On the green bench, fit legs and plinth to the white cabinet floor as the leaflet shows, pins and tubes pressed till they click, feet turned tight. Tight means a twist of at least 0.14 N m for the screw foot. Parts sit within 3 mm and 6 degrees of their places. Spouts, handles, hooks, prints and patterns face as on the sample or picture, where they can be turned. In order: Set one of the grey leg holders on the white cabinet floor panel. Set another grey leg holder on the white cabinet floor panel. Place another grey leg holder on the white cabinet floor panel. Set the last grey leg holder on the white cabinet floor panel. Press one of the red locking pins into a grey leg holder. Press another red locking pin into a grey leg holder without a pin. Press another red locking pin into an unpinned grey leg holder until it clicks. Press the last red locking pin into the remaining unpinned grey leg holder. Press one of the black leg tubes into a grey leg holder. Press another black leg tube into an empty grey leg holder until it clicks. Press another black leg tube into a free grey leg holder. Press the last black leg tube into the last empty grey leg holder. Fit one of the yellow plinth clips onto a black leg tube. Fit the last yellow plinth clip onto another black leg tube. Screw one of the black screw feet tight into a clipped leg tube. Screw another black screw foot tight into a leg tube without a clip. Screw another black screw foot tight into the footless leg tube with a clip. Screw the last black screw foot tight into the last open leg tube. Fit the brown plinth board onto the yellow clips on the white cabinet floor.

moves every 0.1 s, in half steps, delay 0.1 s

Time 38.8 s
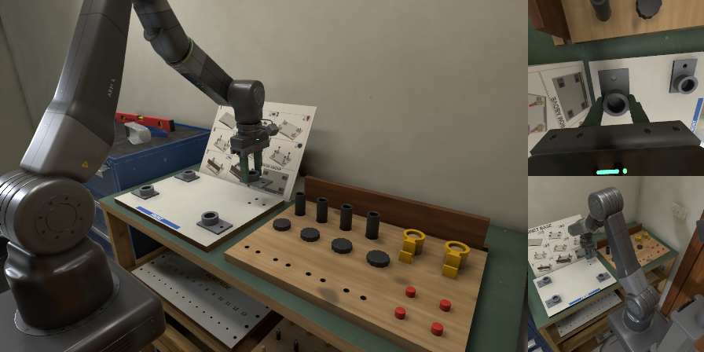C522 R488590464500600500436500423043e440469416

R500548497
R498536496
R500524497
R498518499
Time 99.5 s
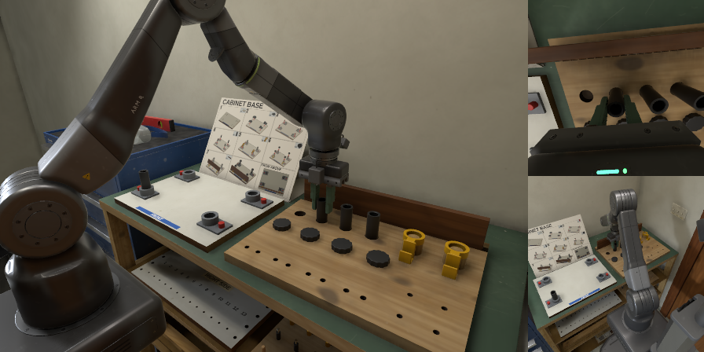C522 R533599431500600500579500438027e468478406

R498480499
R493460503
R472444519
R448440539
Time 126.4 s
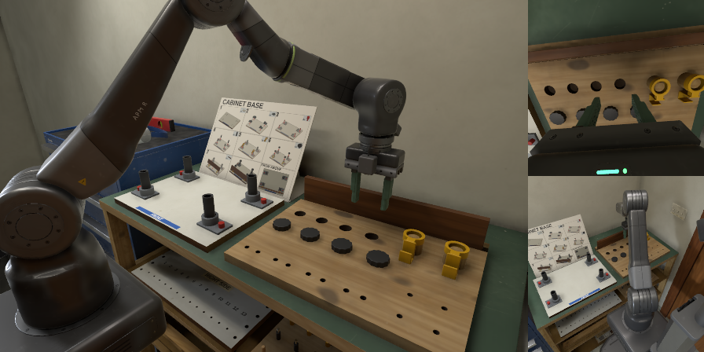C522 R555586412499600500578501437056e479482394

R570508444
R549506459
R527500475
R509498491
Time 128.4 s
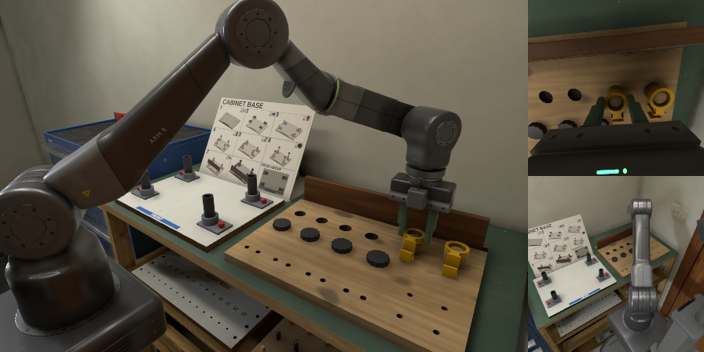C522 R575597396500600500579500438041e493496389

R449428523
R419444538
R396468549500502500500
R386484556
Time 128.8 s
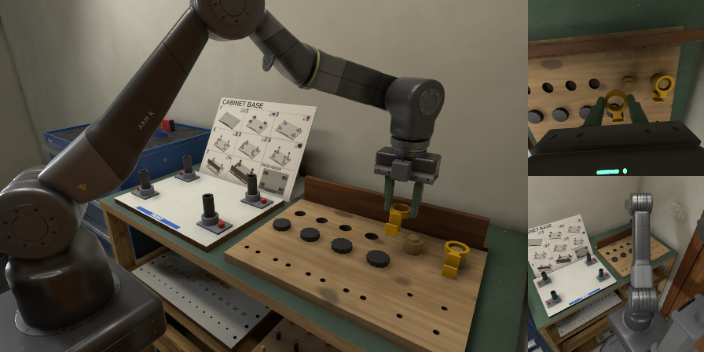C522 R565584401500600500579500438041e482484390

R383490557
R383492557
R384492555
R384490555
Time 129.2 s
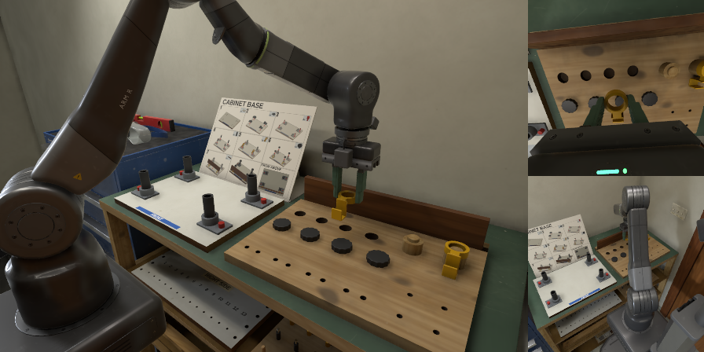C522 R540582414501600500578499438041e465471394

R383490557
R383490557499502502500
R384492555
R386492556502500501500
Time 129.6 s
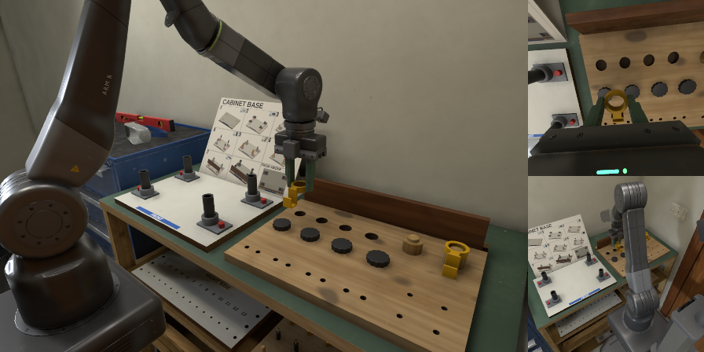C522 R515580426500600499578499437041e449463396

R386490556502500501500
R384490555
R384490555
R386492556
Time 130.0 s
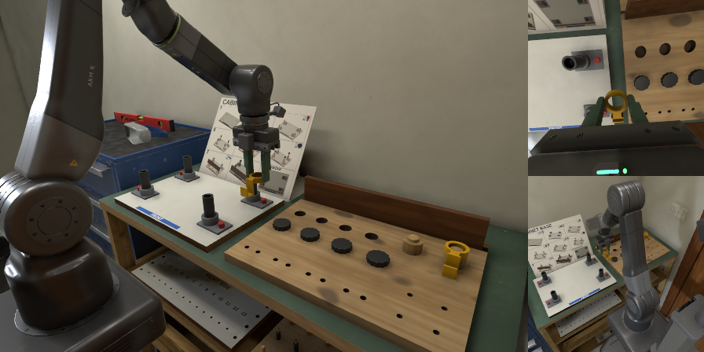C522 R493579437501600500578499437041e434458397

R386492556
R386492556502502501500
R386490556
R386490556
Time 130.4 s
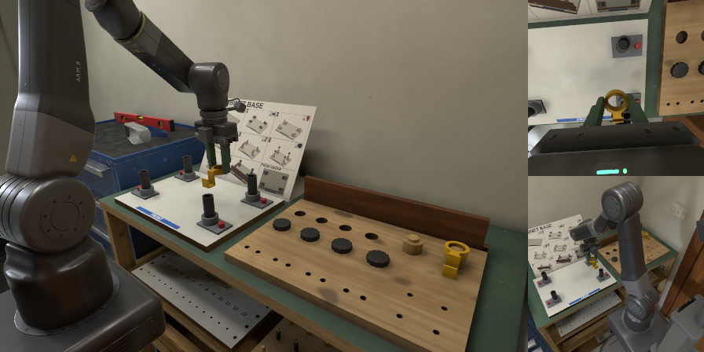C522 R464577451501600500577499436041e422456397

R385490558
R386492559
R388492557
R386492556
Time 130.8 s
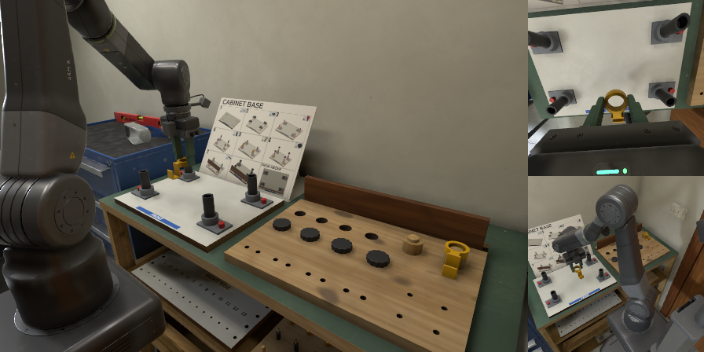C522 R442575462501600500577499436041e413456399

R385492558
R389498556500502503500
R398508553
R429520538
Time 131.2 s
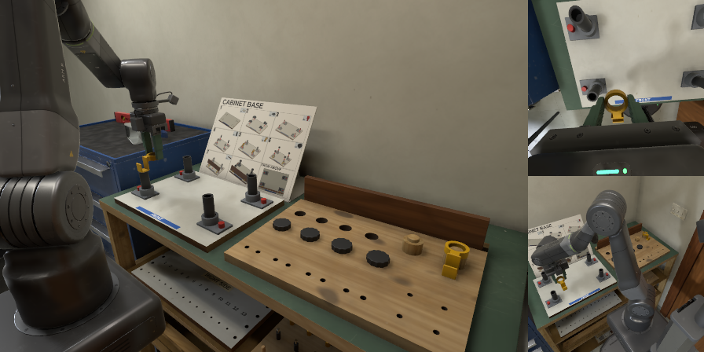C522 R417574474501600500577499436041e404458404

R460526521
R486518510
R498506503
hold
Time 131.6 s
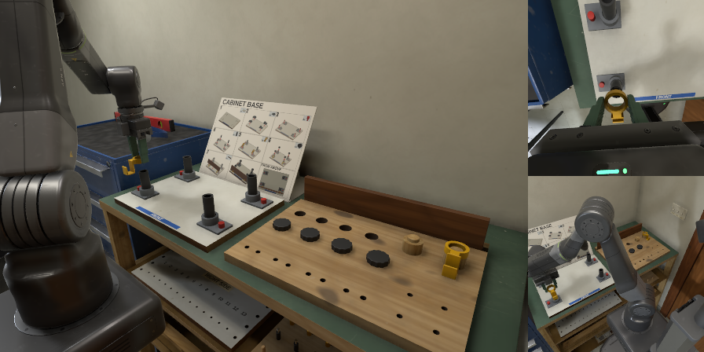C522 R403579481500600500576500435041e400461410

hold
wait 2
R502500497
R503500495
hold
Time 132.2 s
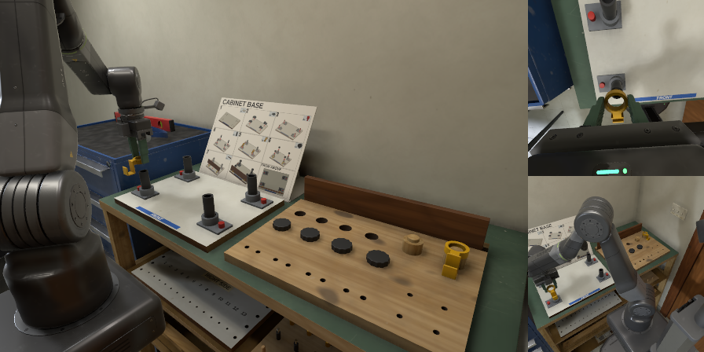C522 R403579481500600500576500435041e400461410

hold
hold
R502512497
R504526498
R503528500
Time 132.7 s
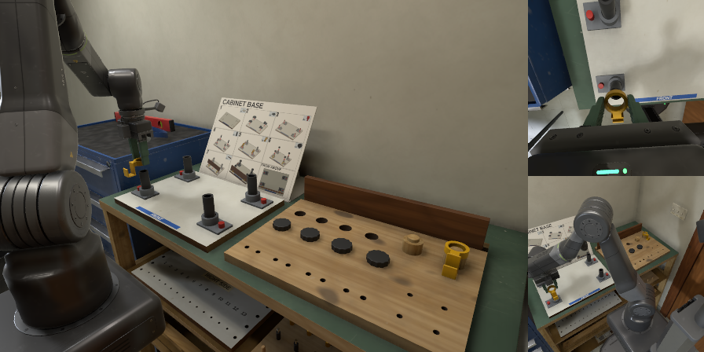C522 R404581481500600500576500436041e400461411

R501524498
R500518497
R501514496
R502514497
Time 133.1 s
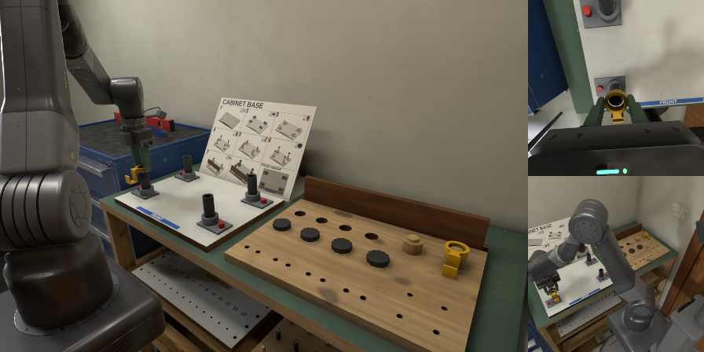C522 R404586481500600500576500435041e399463415

R501514498
R501510498
hold
R501500498
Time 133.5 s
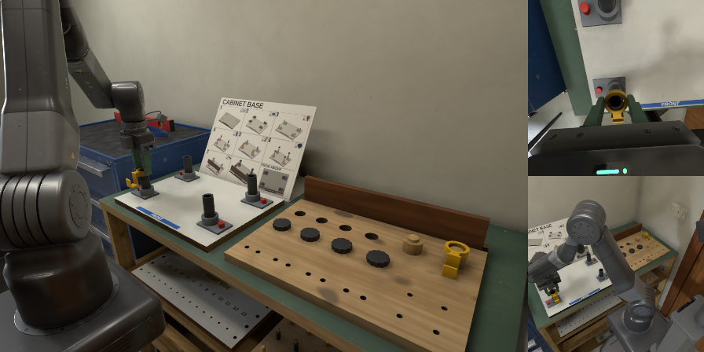C522 R404589481500600500576500436041e399464416

hold
R501502498
R501514498
R501530498
R501540498
R500544497
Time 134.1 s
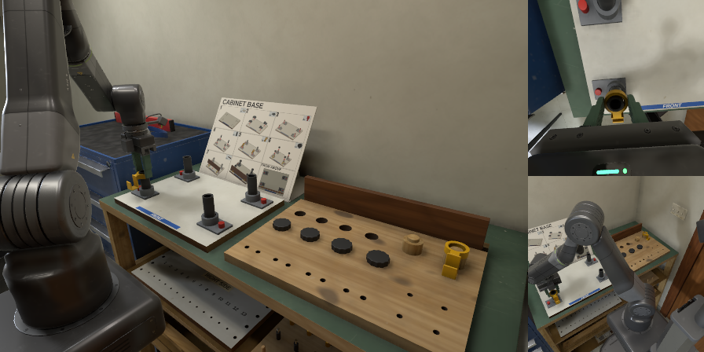C522 R404592481500600500576500436041e399465418

R501538496
R502528497
R501520498
R501518498
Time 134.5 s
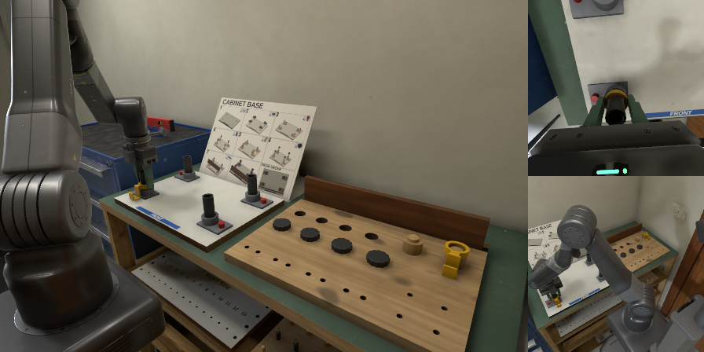C522 R404600481500600500576500436041e398468424

R501516498
hold
hold
R502508497
R502502497500500500515
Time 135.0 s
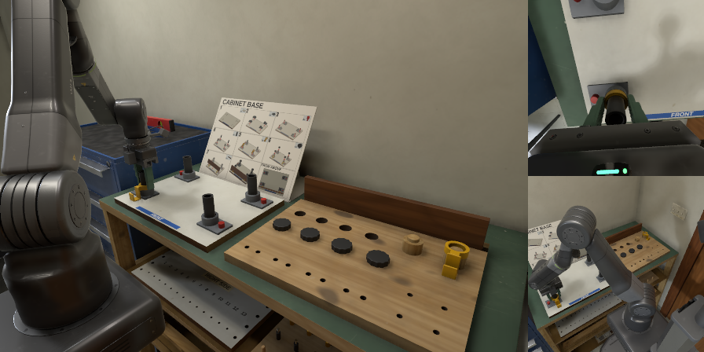C522 R404600481500600500576500436041e398469424

R502500497
hold
hold
R500494497
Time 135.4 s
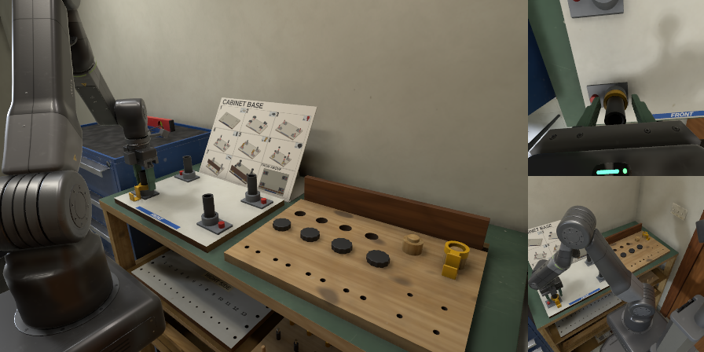C522 R404601481500600500576500436056e398469424

R500476497
R501454498
R505422496
R514398490
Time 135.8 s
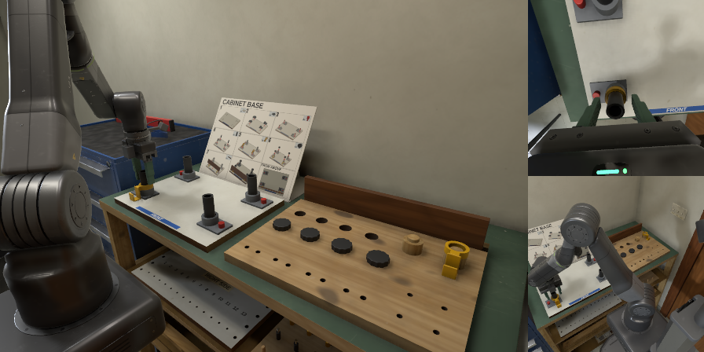C522 R404593481500600500576500436056e398466421

R545402475
R575426460
R598462449498498499500
R608492442
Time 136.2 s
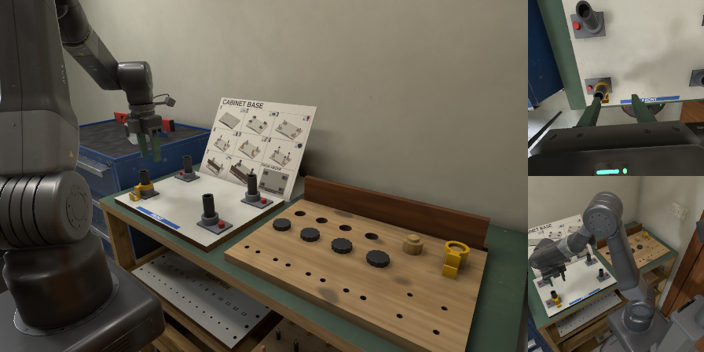C522 R416575475500600501577501436056e404458405

R612506440
R612510440
R612510440
R614510441
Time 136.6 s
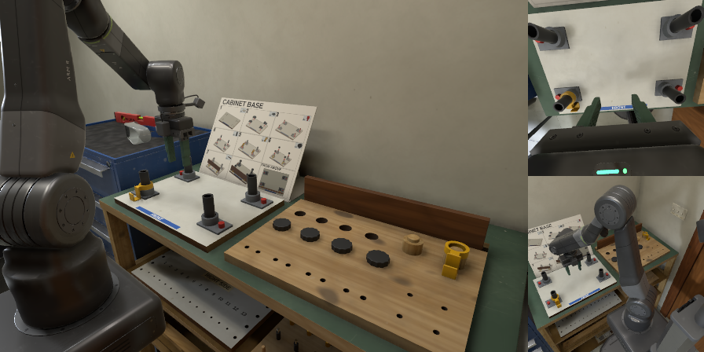C522 R440576462500600500577500436056e413456399

R614510441
R614510441
R612510440
R612510440501498498500
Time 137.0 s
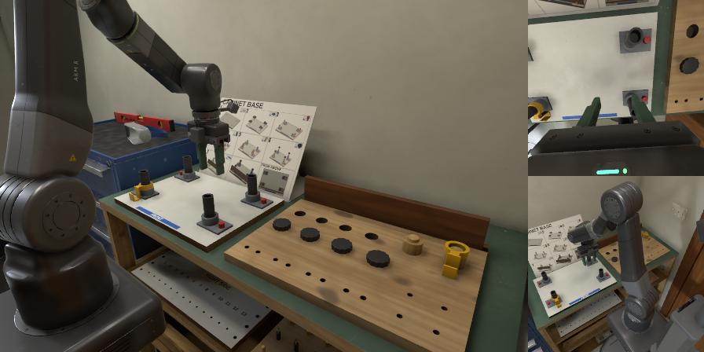C522 R465578449499600500577500436056e422456397

R614510441
R614510441
R614510441
R614510441
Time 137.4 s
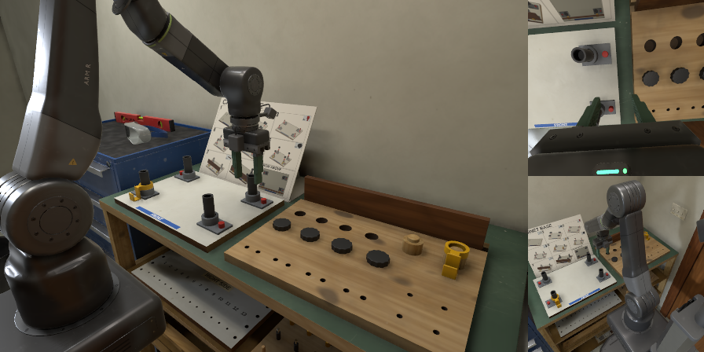C522 R487580438499600501578501437056e433458396

R612510443
R611510442
R612510440498498499500
R614510441
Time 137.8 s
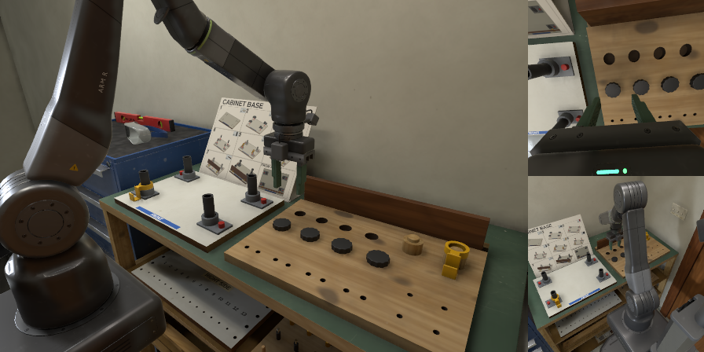C522 R514582424499600501578501437056e448463395

R611510442
R611510442
R611508442
R609508440
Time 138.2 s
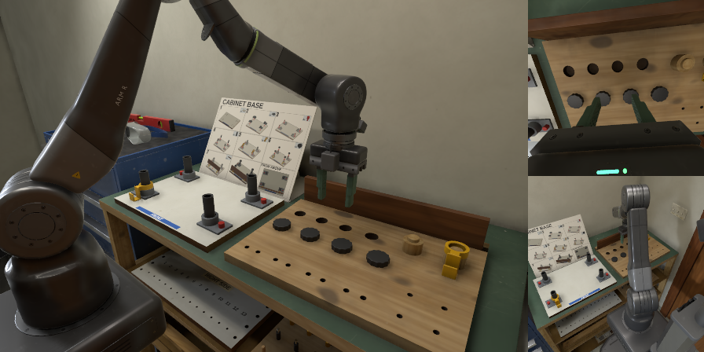C522 R536584413499600500578501438056e464470393

R608508442
R608508442
R610508443500498497500
R608508442
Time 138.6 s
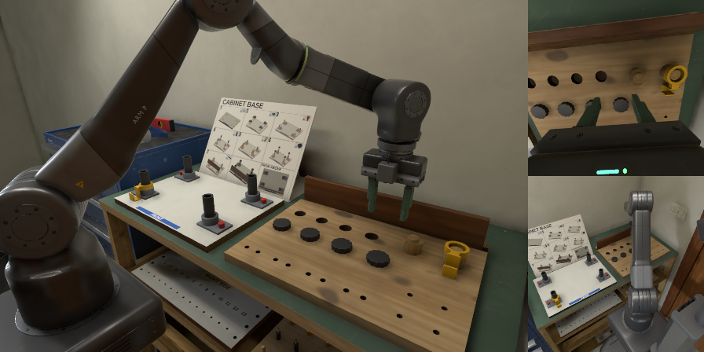C522 R561586400499600500578501438056e481482389

R604506444
R598506449
R575506460
R549502473
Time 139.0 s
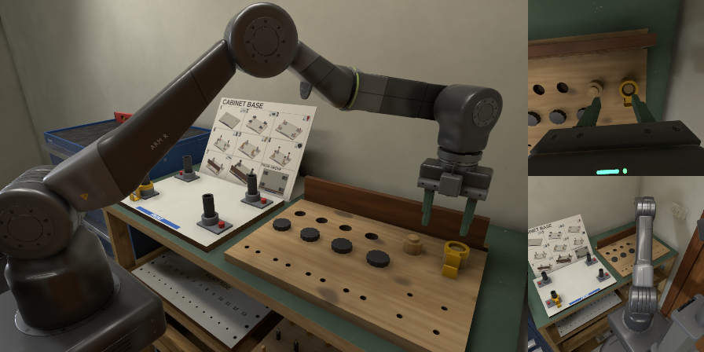C522 R587588386499600500579501438056e497499384

R522498486
hold
hold
hold
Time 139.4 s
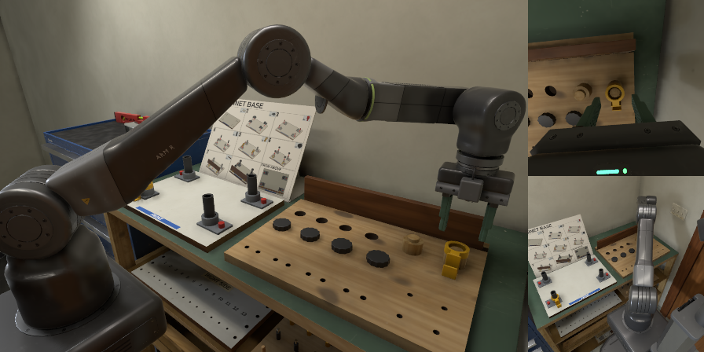C522 R591589384500600500579500438056e501507383

hold
hold
R496496502
R495496504
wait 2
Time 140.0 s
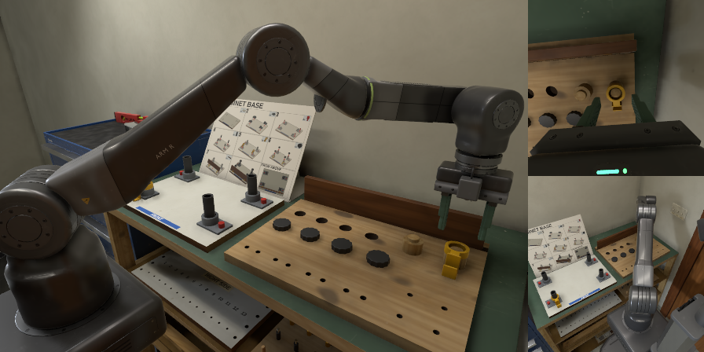C522 R591588384500600500579500438056e501506383

hold
R496510499
R496524499
R497534498
R497536498500502500500
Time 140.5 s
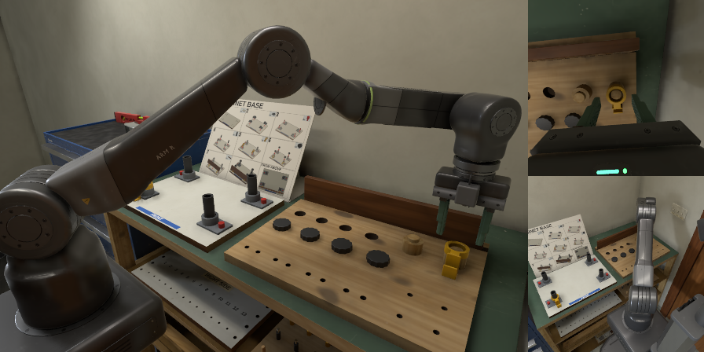C522 R591592384500600500579500438056e501507383

R496532499
R497526500500500500460
R497514500500500500460
R497502500500500500460
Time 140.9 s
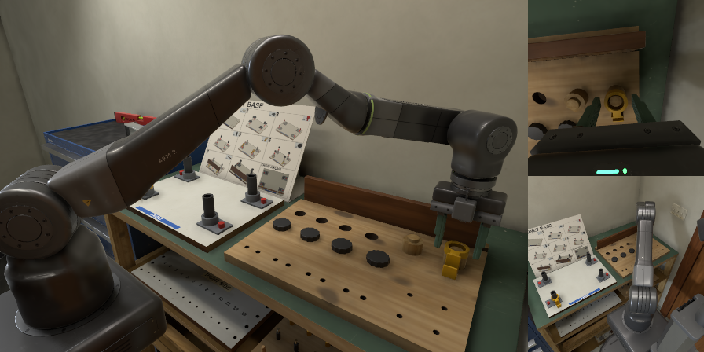C522 R591599384500600500578500438055e503510383

R497496500500500500460
R497492500500500500490
R497476500500500500490
R492456501501500498490
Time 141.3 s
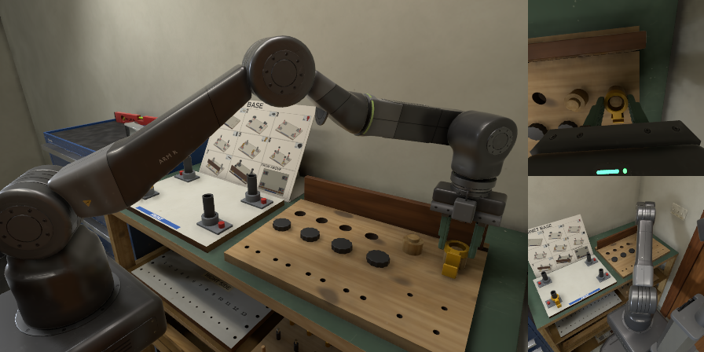C522 R591598384499600500578501438041e503510383

R467444511
R438442522
R407454534
R388474540
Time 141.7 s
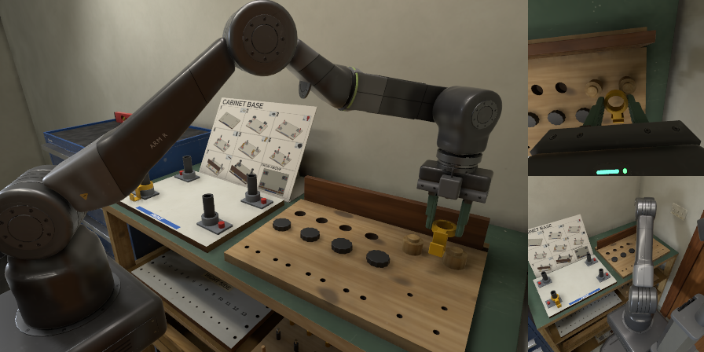C522 R584588387500600501578500438041e496499384

R380484544499502502500
R378488543
R378488543
R378488543
